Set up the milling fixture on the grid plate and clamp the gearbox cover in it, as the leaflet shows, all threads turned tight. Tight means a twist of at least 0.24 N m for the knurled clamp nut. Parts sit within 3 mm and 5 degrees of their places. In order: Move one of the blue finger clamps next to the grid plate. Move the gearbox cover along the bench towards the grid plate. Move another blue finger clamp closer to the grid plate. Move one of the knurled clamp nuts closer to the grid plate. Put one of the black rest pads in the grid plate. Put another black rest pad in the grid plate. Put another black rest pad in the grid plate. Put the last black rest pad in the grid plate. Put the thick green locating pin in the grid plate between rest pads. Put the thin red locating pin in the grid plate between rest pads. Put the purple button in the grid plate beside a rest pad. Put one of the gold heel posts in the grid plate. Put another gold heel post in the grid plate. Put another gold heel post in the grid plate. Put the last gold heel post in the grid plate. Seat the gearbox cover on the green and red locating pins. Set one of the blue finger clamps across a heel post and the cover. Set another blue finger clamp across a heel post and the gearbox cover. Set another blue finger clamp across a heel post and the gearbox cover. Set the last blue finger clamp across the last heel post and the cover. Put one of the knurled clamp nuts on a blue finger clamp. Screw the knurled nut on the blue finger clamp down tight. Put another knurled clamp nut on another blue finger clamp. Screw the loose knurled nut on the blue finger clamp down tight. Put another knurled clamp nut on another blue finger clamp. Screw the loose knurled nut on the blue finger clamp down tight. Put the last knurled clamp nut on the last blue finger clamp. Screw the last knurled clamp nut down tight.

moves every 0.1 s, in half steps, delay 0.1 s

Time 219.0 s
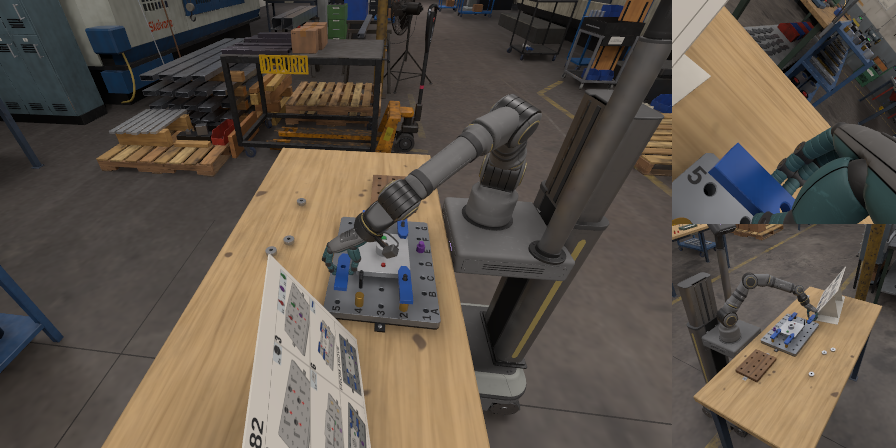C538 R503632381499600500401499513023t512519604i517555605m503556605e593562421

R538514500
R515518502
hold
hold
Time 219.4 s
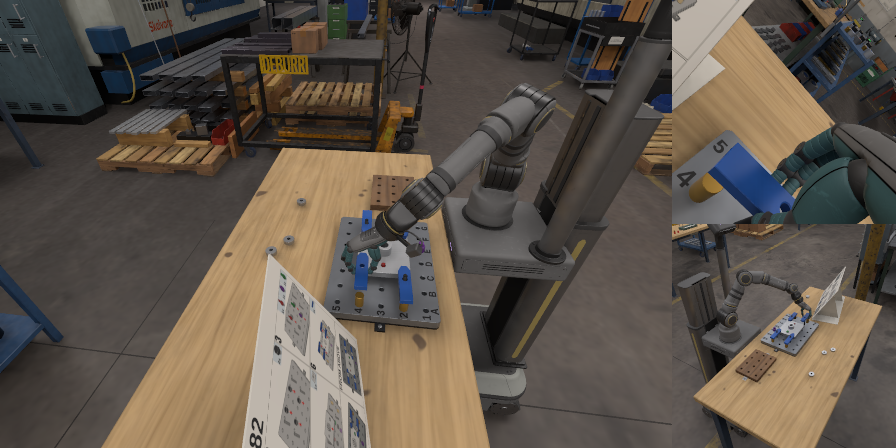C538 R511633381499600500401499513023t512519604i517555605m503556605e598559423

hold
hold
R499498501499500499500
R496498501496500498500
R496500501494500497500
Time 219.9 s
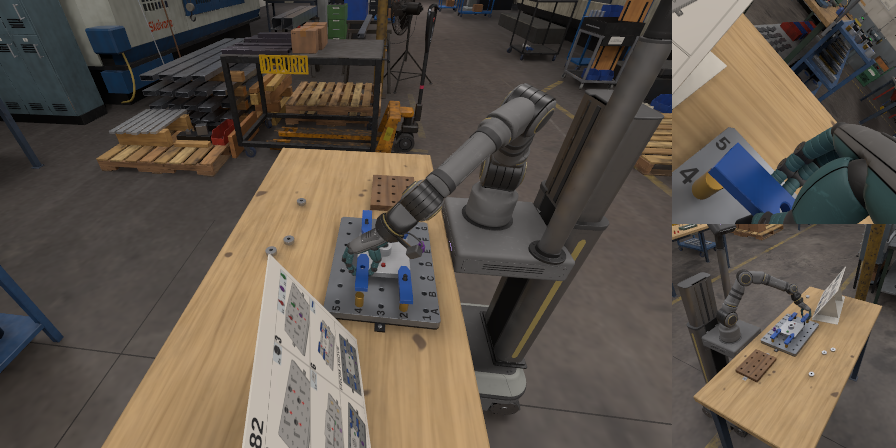C538 R511633381500600500401500513023t512519604i517555605m503556605e598559423

R496504501
R497508503
R500512503
R500512503
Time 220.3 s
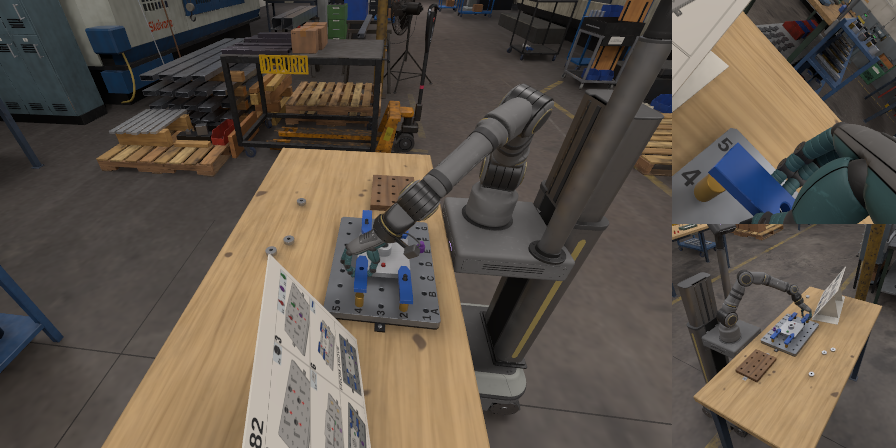C538 R511634381501600498401501513023t512519604i517555605m503556605e597559423

R501512501
R499512501
R500512503
R500512503
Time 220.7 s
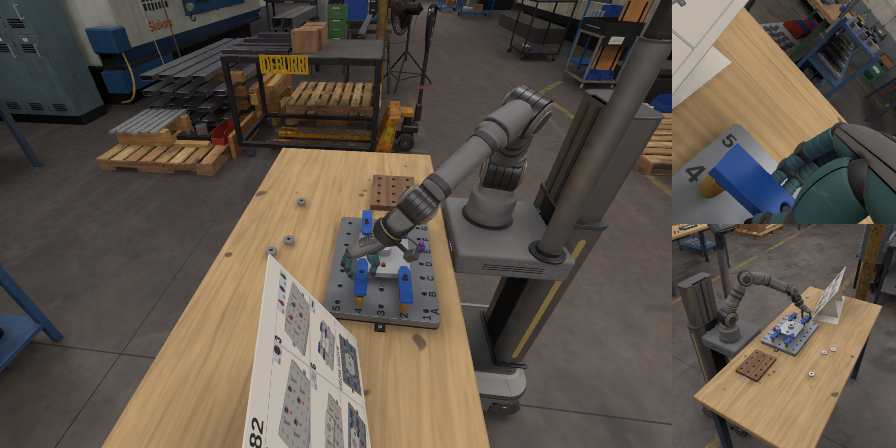C538 R511637381501600498401501513023t512519604i517555605m503556605e597560422

R500512503
R501512501
R499512501t501507499i500495499m500498500
Rt500499500i500499500m500499500
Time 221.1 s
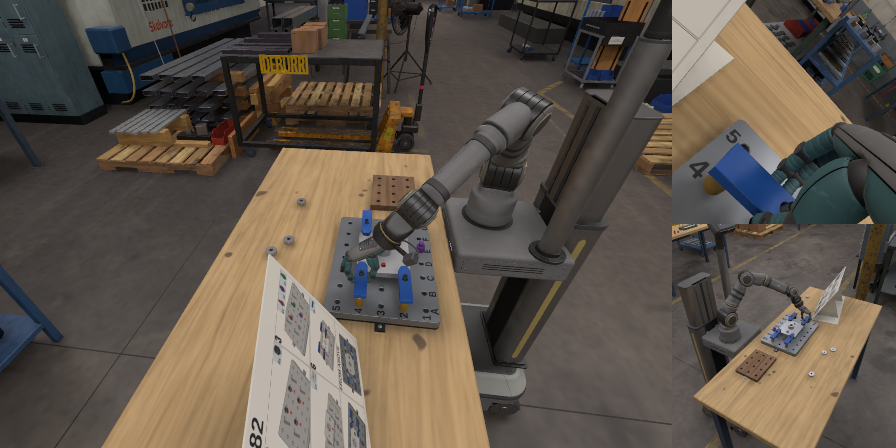C538 R511639381501600498401501513023t512519604i517555605m503556605e596560422

R500502503i500501500m500501500
Rt500499500i500502500m500502500
Rt500499500i500503500m500503500
Rt500498500i500503500m500503500
Rt500492500i500510500m500509500
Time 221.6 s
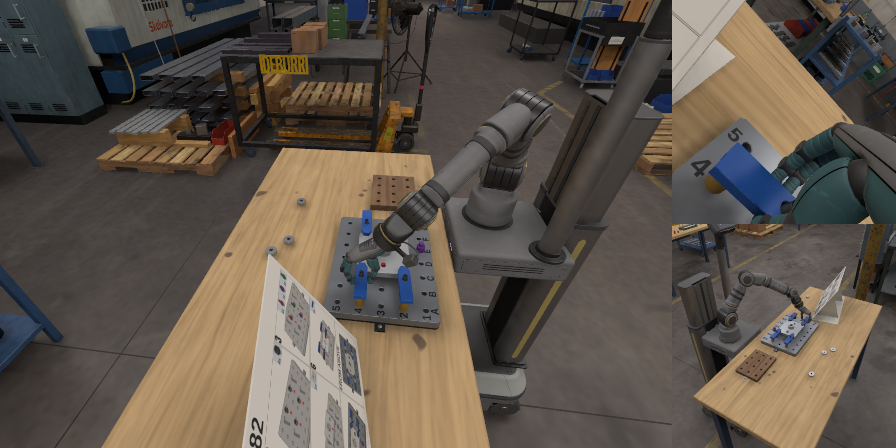C538 R511640381501600498401501513028t512517605i517558606m503558605e596561421

Rt500494500
hold
Rt501499500
Rm500501500
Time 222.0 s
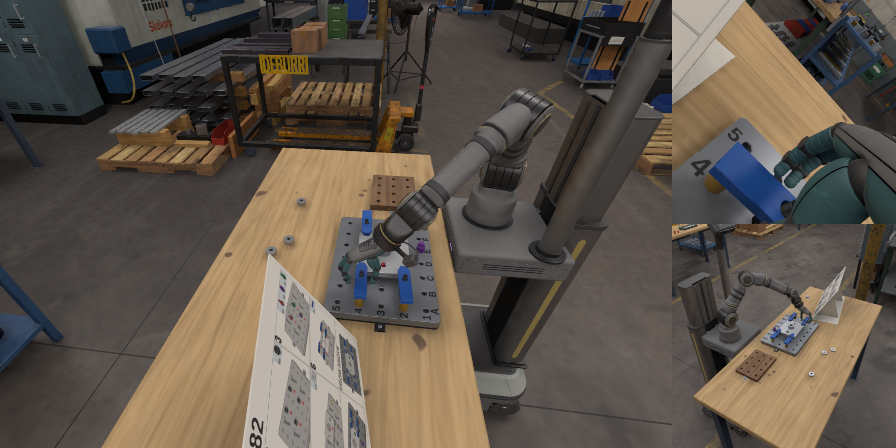C538 R511640381501600498401501513043t513511605i517567606m503567605e596561421

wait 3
Ri500501500
Rt500495501i501506501m500504501
Rt500488501i501512501m501511501
Rt500482499i502518499m502518500
Rt500484498i502516498m502518499
Rt500489498m501513499
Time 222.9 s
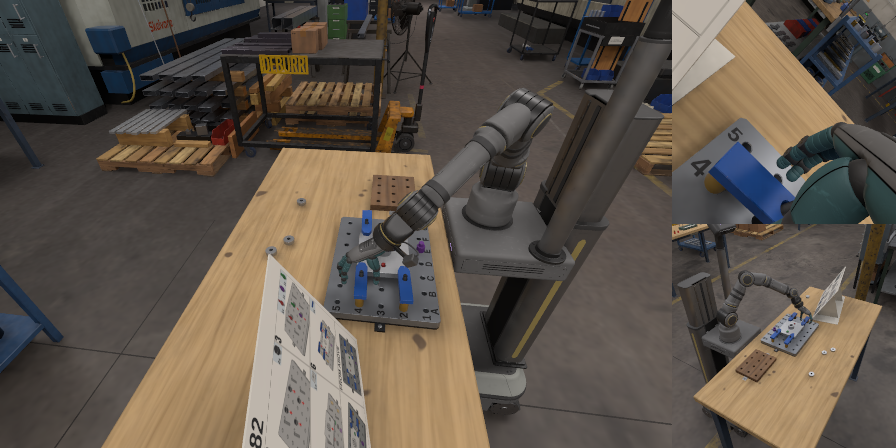C538 R511640381501600498401501513066t513500606i519579607m504577607e596561421

hold
hold
hold
R499480501500496500500t500510501i500495500m500494499
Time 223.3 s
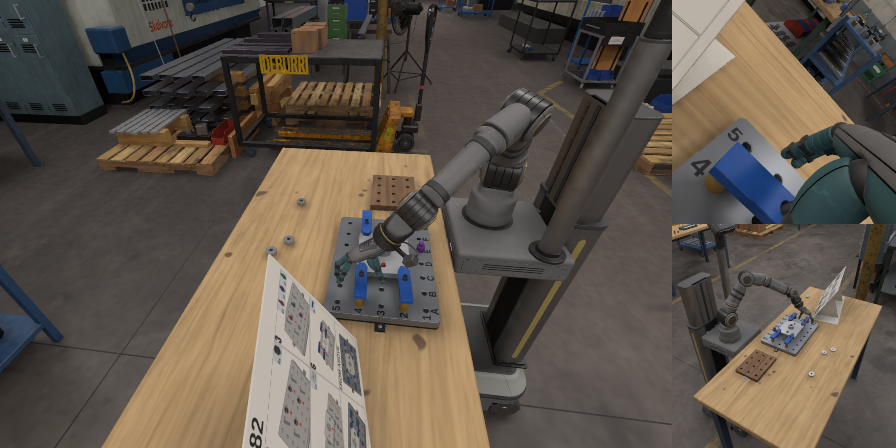C538 R511640381501600498401501513081t513490603i520587605m505590606e596561421

R496458504500490500500t500515501i500489500m500489499
R482434519500478500500t500515501i500490500m500488500
R465424539500466500500t500512500i500493499m500487500
R441438566500458500500t500506500i500493499m500489500
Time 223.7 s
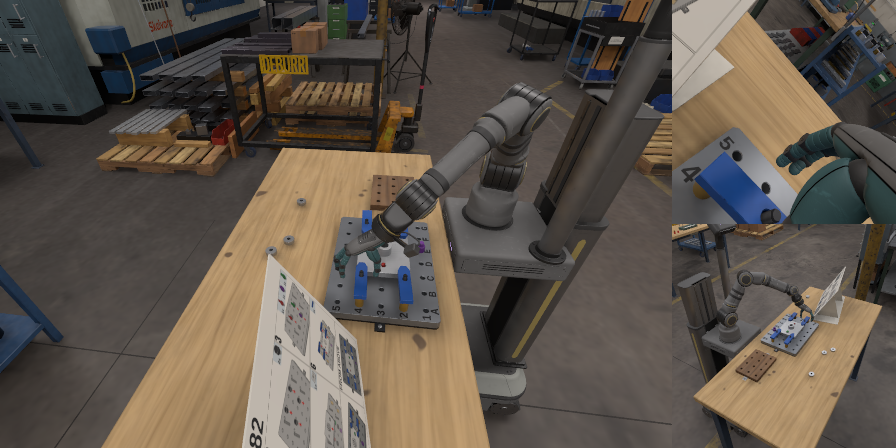C538 R509632383501600498400501503058t513505605i520576606m505577605e596557427

R424464585501454501500t500505500i500496500m500495500
R413494598501452501500i500496500m500496500
R409514602500450503500t500503500i501500500m500499500
R409528602500450503500t500507500i500498500m500497500
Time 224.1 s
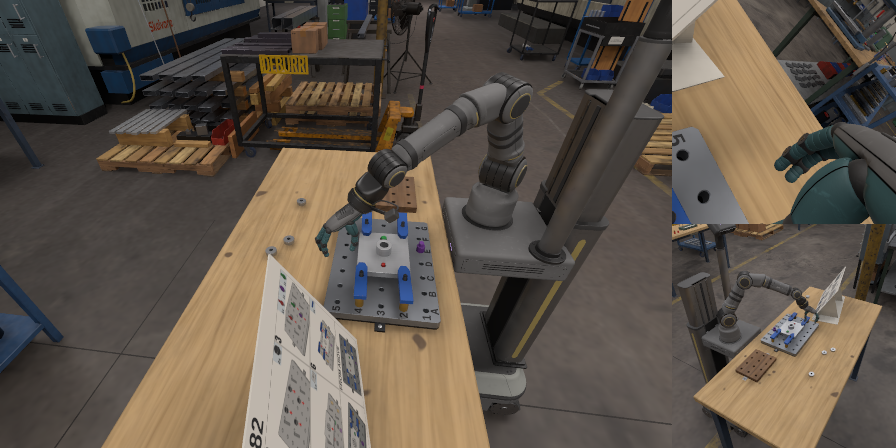C538 R496628397502600499403501476048t513510605i520571605m505570605e588556437

R409536602500450503500t499500500i500500499m501500500
R409538602500450503500t500505500i500496500m500497500
R410540603499450501500t500497500i500499500m500499500
R411542602499450501500i500499500
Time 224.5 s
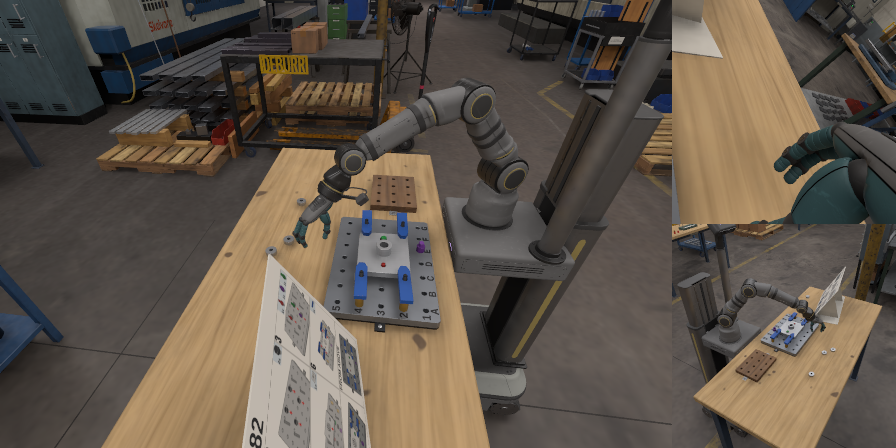C538 R483634411501600500412501452042t513514605i520569605m505568605e577561446

R414546599500450503500m500501500
R422550590500454503500
R434552579500458503500
R453550556500468503500
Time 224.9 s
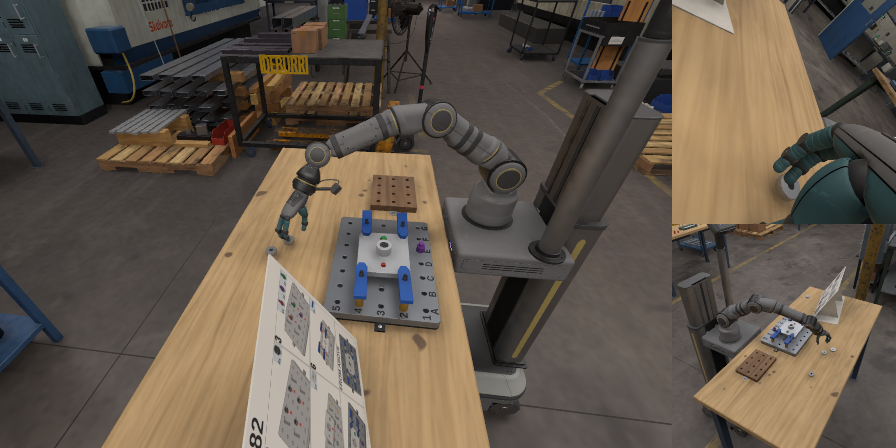C538 R468642426501600500429500430045t513511605i520569605m505569605e562575458

R473544535500478503500
R488528516
hold
hold
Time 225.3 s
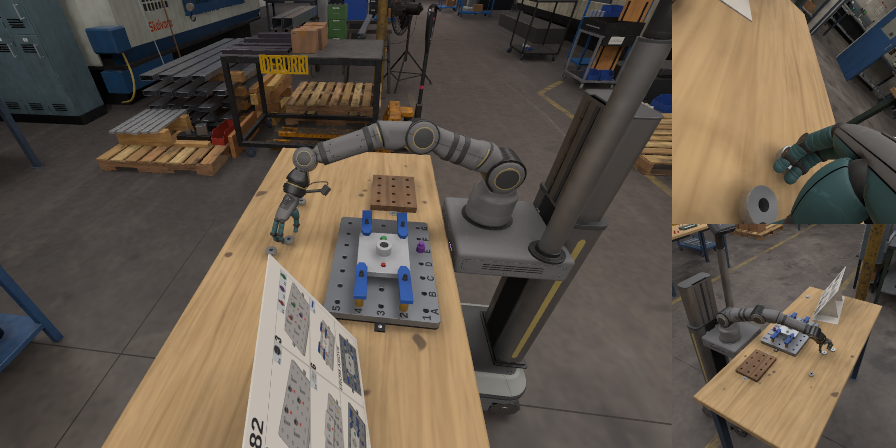C538 R464649432500600500438500421045t513511605i520569605m505569605e555588461

R500500503500500500500
hold
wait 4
R501498499
hold
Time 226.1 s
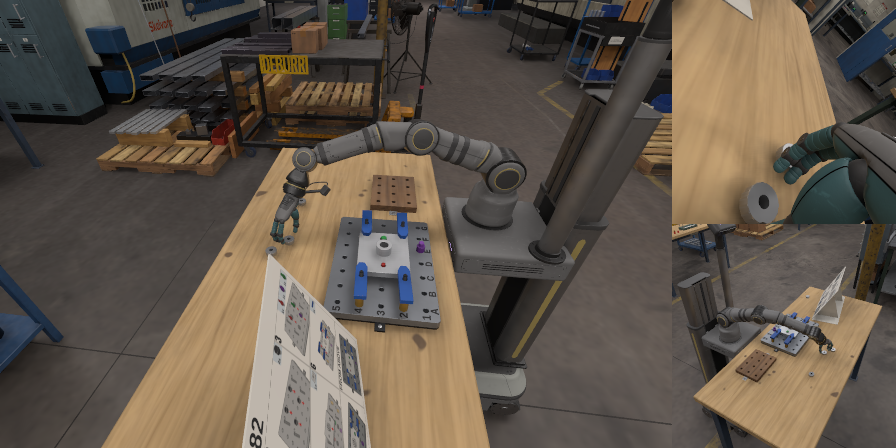C538 R463649432500600500438500421045t513511605i520569605m505569605e554589462

hold
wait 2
R500508500
R500518500
R500524503
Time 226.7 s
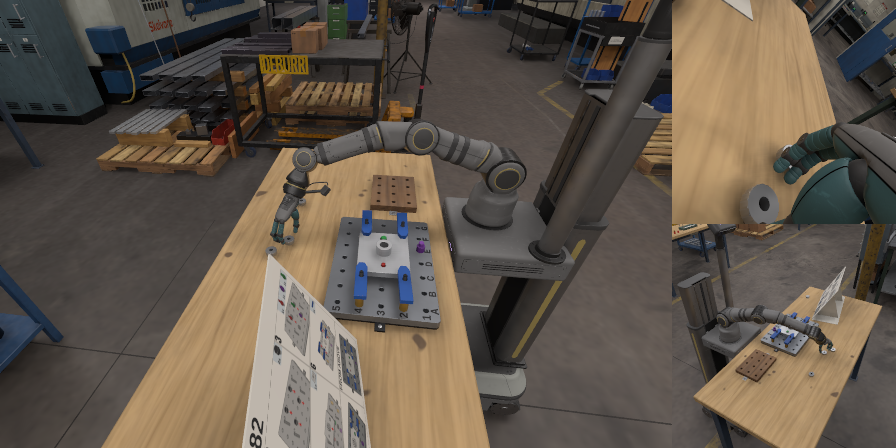C538 R464649432500600500438500421045t513511605i520569605m505569605e554589461

R500522503
R500514503
hold
hold
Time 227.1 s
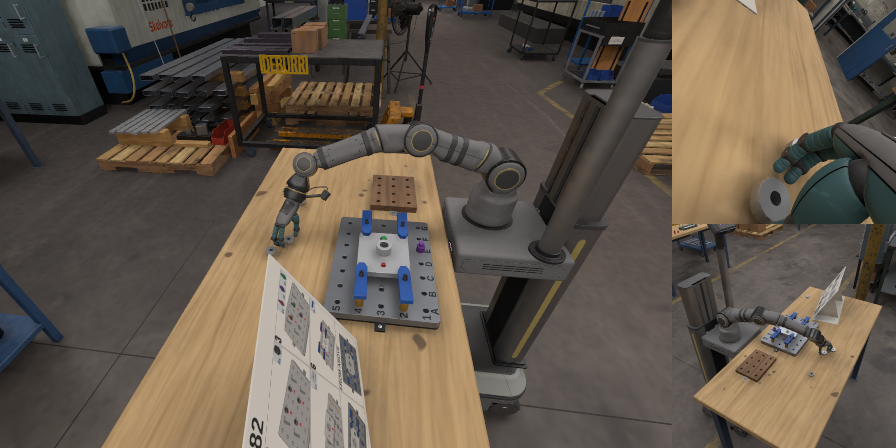C538 R463653432500600500438500421045t513511605i520569605m505569605e554591462

Rt500503500i500497500m500497500
Rt500505500i500495500m500495500
Ri500495500
Rt500505500i500495500m500495500
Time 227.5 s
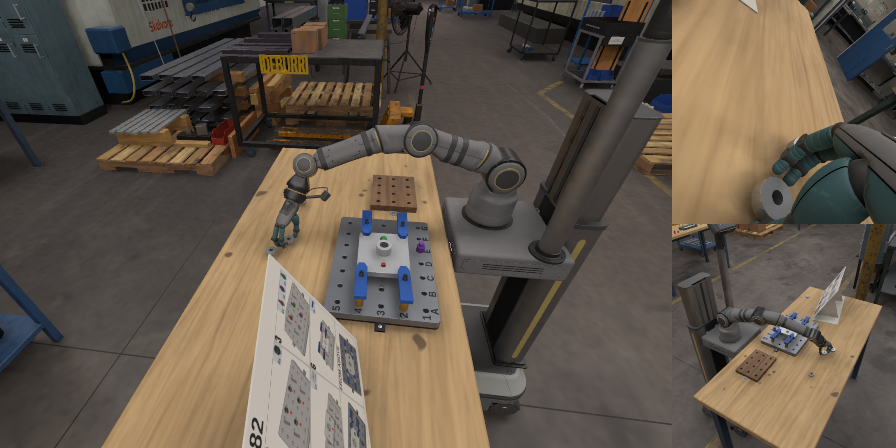C538 R463653432500600500438500421039t513513605i520565605m505565605e554591462

Rt500504500i500496500m500495500
Rt500504500i500496500m500495500
Rt500504500i500496500m500495500
Rt500504500i500496500m500495500
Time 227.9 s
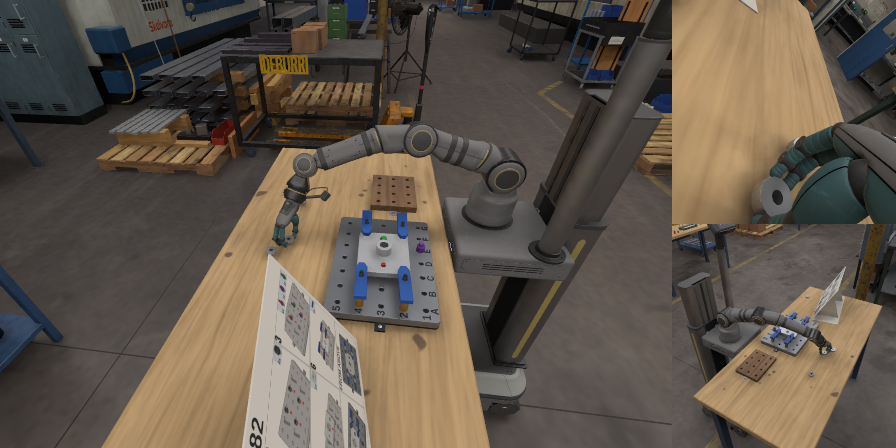C538 R463653432500600500438500421030t513518605i520560605m505560605e554591462

Rt500499500i500496500m501500500
Rt500501500i500501500m500499500
Rt500506499i500499500m500498499
Rt501511498i499498500m499495499
R501498501t501510498i499497499m500496499
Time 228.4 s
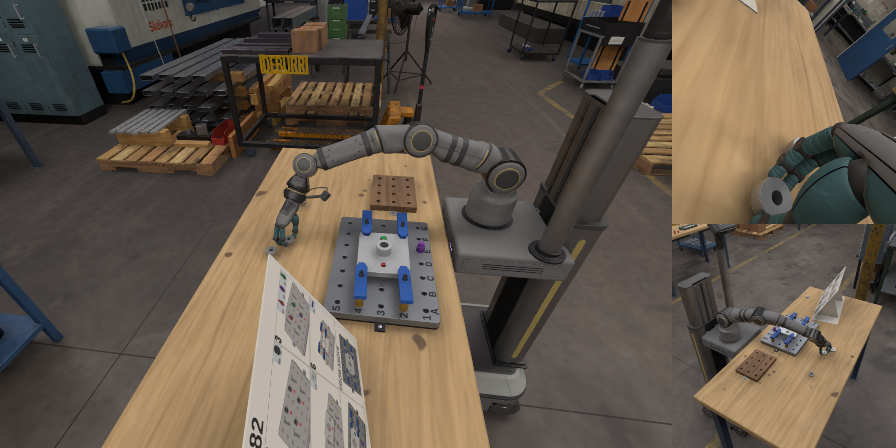C538 R463653432500600500438500421028t513518605i520559605m505558605e554591462

R506484500500494500500i499496499m500495499
R517466501500488500500i500495499
R541450501500476500500t500508498m500494498
R568440503500466500500e535428517
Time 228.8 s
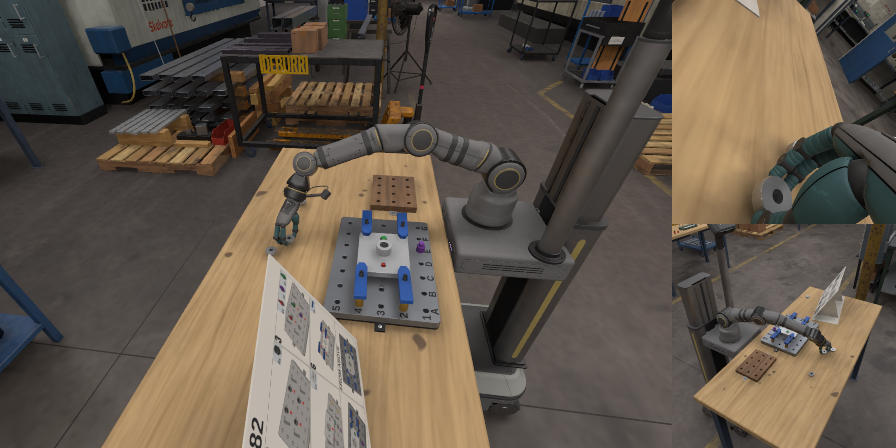C538 R464651432500600500441500420026t513520605i520558605m505558606e554590462

R591440502500458500500t500509498
R603442504500454500500t500511498
R610448503499452499500t500512497i499495499m500494498
R613450503500450497500
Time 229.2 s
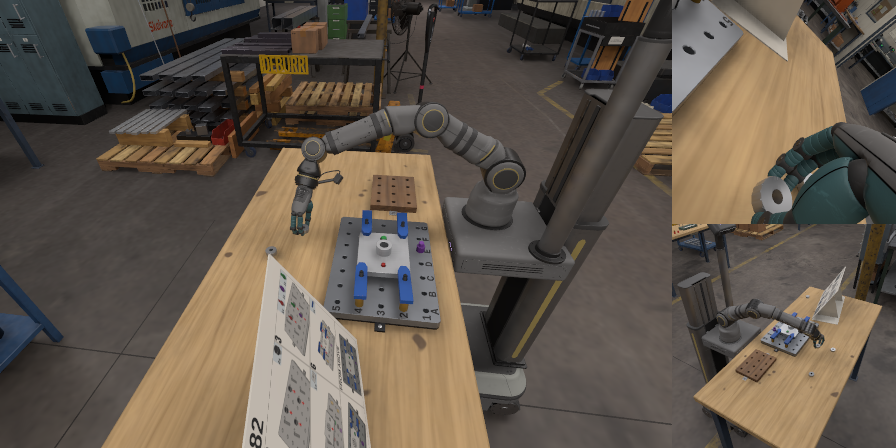C538 R477642432499600500459500409025t513520604i520558605m505558605e561577466

R615454501500450497500
R616456503500450497500
R617460502499450499500
R616464503499452499500
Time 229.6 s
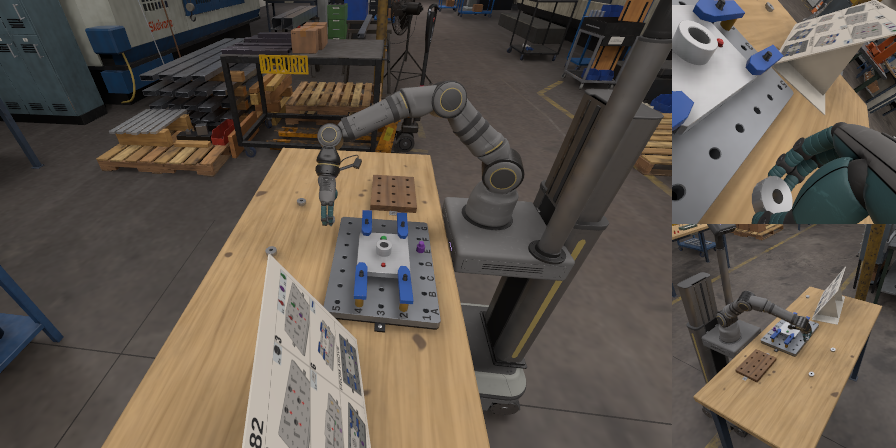C538 R496634433500600500486500401025t513520604i520558605m505558605e571566469

R609474501500454500500
R596486502501460499500
R569504502501470499500
R541518503500480497500
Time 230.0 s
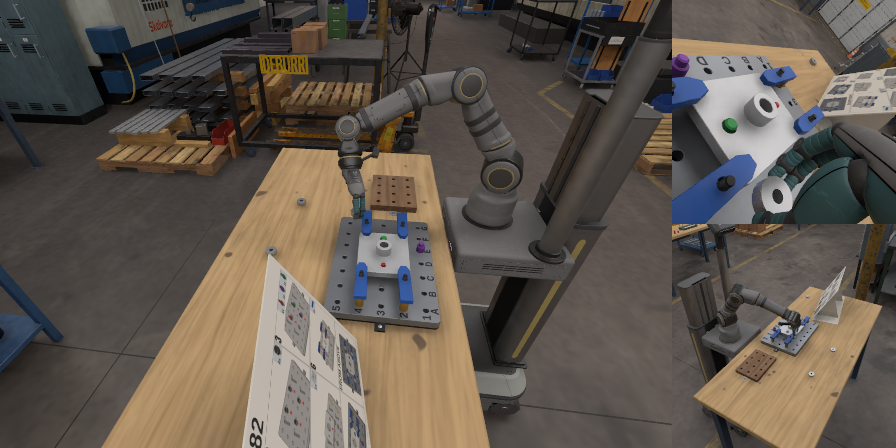C538 R514629433499600500512500401025t513520604i520558605m505558605e581558469

R518520502
hold
hold
hold
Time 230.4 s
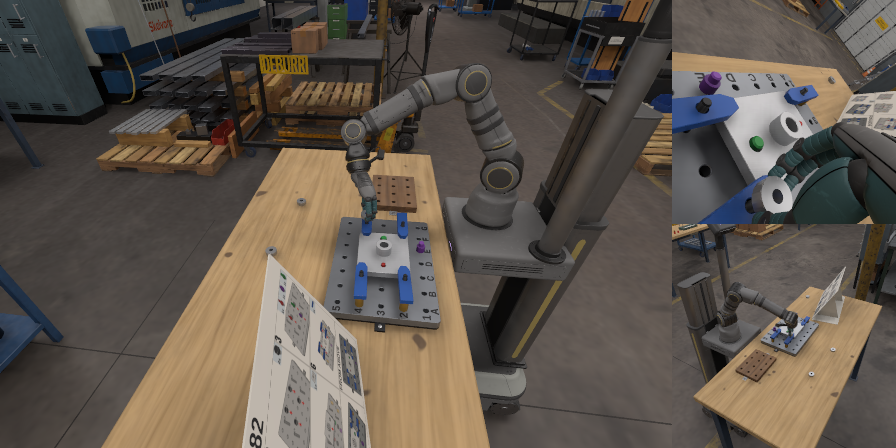C538 R519632433500600500521500402025t513520604i520558605m505558605e583557469

hold
R500502500
R500506500
R501510501
R500512503t501511498
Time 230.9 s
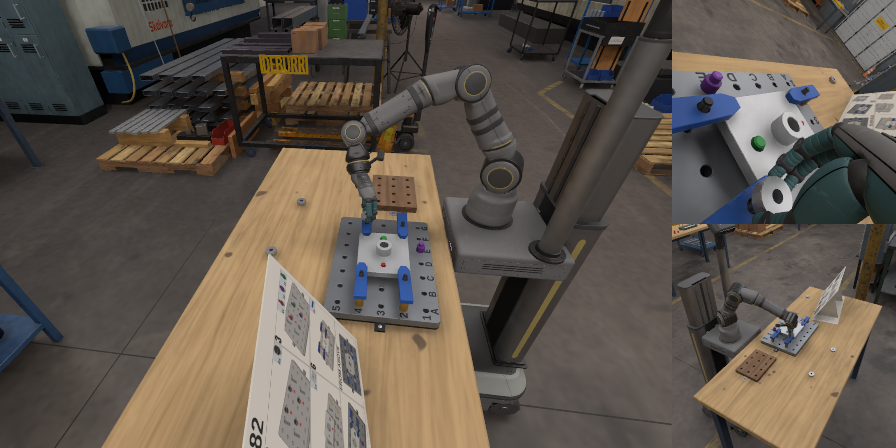C538 R519633433500600500521500402025t513520604i520558605m505558605e582557469

R500514503
hold
hold
hold
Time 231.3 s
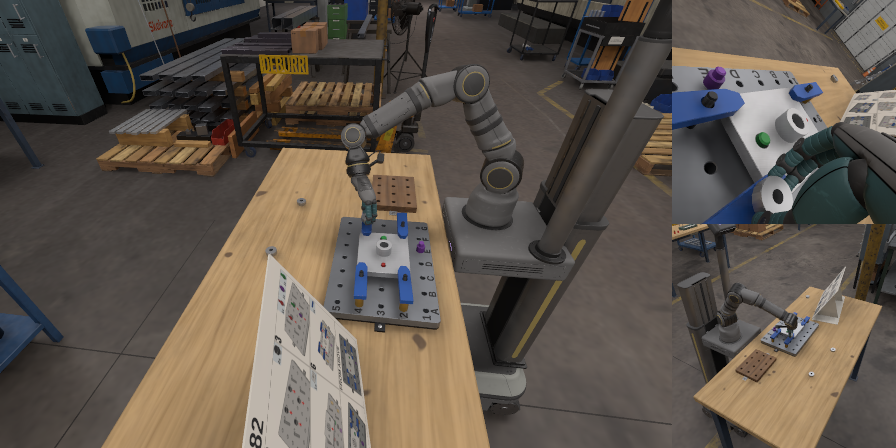C538 R519635433500600500521500402025t513520604i520557605m505558605e582557469

Rt501509498i499496499m500495498
Rt500503500i500499500m500498500
Rt500499500i500501500m500501500
Rt500499500i500501500m500501500
Rt500498500i500502500m500502500
Rt500498500i500503500m500503500
Rt500495500i500506500m500506500
Rm500506500
Ri500504500m500504500
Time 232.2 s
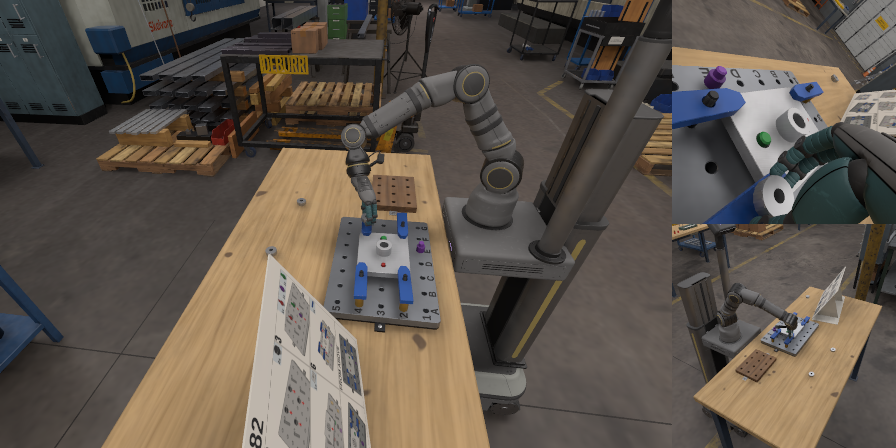C538 R519635433500600500521500402037t513514605i520564605m506564605e582558469

hold
R500500500
R501500489
R505500479
R520500477
